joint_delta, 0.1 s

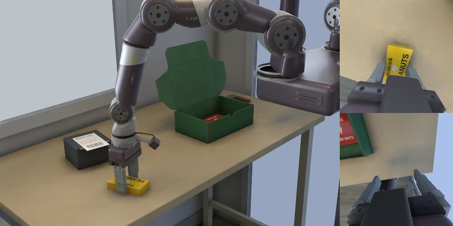R joints 12 14 44 120 22 1 -34, 297 -238 928, 2 0 -100, 0 -100 0, 94. L joints 47 68 9 87 0 16 -28, 345 492 798, 0 0 -100, 32 -95 0, 55. Torso joints 789. Base. Camera -543 1196 1426, 67 -66 -35, -71 -70 -3

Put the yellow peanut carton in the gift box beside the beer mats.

R500500500500500500500500 L500501499498499502500497 B500500500
